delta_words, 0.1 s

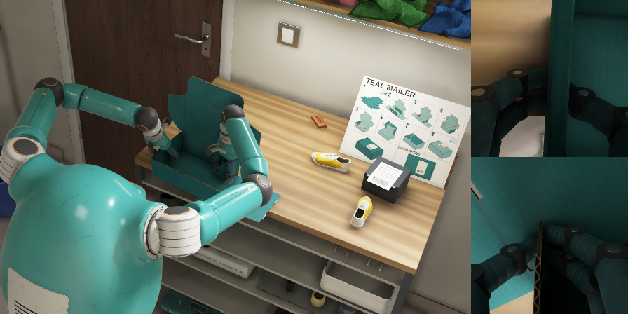R 36 1362 1531, -9 100 -4, -55 -2 84, 0, tips 0 -16 144, 12 2 145, -12 -1 144. L -155 1347 1596, 21 91 36, 87 0 -50, 3, tips 0 13 142, 12 -7 145, -12 -7 144. Base. Camera 2261, 4 64 77, 100 -6 0

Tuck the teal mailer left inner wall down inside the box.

R right 1 down 14 near 1 tipleft 1t500504500i500499499m500497500 L right 5 down 1 tipaway 1 tipleft 1 close 3t500494498i500507497m500507497 B500500500
